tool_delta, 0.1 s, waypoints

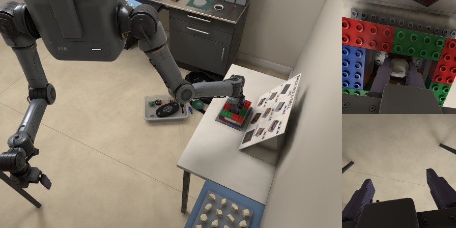R -578 1036 439, 0 100 0, -100 0 5, 94. L 354 1151 933, 13 99 -7, -50 0 -87, 30. Base. Camera 1193, -1 79 62, 100 1 0

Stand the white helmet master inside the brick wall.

R500500500 L499500504500499500470 B500500500
